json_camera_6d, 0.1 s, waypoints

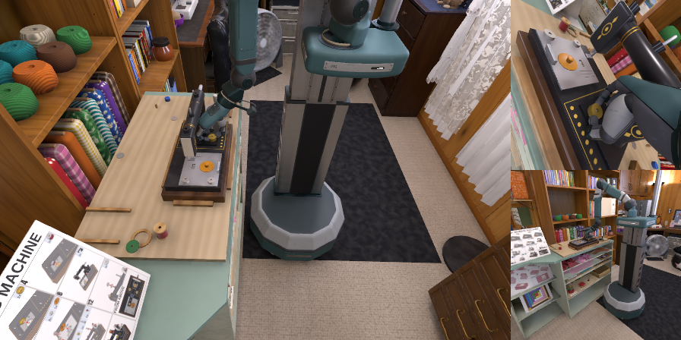R -149 -104 957, -9 62 78, -89 31 -35, 11, tips 15 28 107, 18 64 108, 7 45 62. Base. Camera 1606, 2 -66 -75
{"arm": {"position": [-0.149, -0.104, 0.957], "rotation": [0.455, 0.719, -0.525, -0.886, 0.306, -0.348], "gripper": 0.011, "thumb": [0.015, 0.028, 0.107], "index": [0.018, 0.064, 0.108], "middle": [0.007, 0.045, 0.062]}, "base": [0.000, 0.000, 0.000]}

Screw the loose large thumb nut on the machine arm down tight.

{"arm": {"position": [-0.149, -0.104, 0.958], "rotation": [0.460, 0.722, -0.517, -0.884, 0.313, -0.348], "gripper": 0.000, "thumb": [0.020, 0.050, 0.095], "index": [0.022, 0.042, 0.095], "middle": [0.007, 0.044, 0.063]}, "base": [0.000, 0.000, 0.000]}
